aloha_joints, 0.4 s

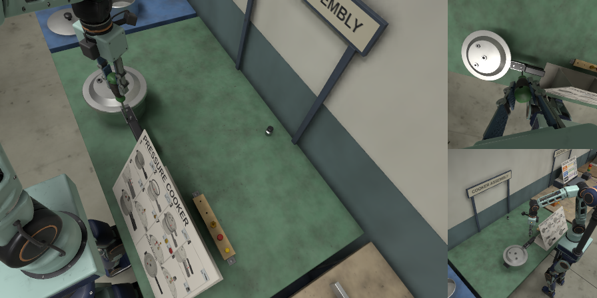R joints -30 8 19 107 -3 65 20, 308 306 1170, -1 0 -100, 51 -86 0, 30. Torso joints 443. Base. Camera 246 -271 1767, 32 39 -86, 86 -49 10
[-0.527, 0.148, 0.335, 1.874, -0.049, 1.132, 0.343, 0.22, 0.443, 0.000, 0.000, 0.000]

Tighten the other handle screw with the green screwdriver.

[-0.455, 0.156, 0.424, 1.871, -0.069, 1.132, -0.556, 0.15, 0.443, 0.000, 0.000, 0.000]
